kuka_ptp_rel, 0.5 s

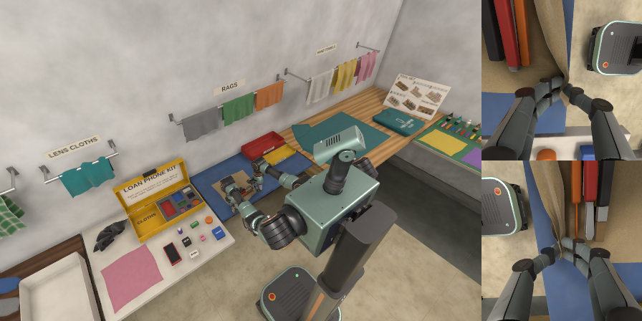R joints 36 -14 51 -8 -87 9, 592 -92 803, 0 5 -100, 100 0 0, 0, tips 0 -9 147, 12 7 148, -12 9 148. L joints 32 -12 58 -4 -94 6, 561 106 802, -7 -10 -99, -100 1 7, 0, tips 0 9 146, 12 -6 148, -12 -5 147. Torso joints 763. Base. Camera -226 582 2072, 60 -41 -69, -59 -81 -3

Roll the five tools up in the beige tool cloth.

R: PTP_REL {A1 0.13, A2 0.08, A3 0.91, A4 0.32, A5 -1.17, A6 -0.16}
L: PTP_REL {A1 -0.16, A2 0.11, A3 2.13, A4 0.83, A5 -1.18, A6 -0.26}
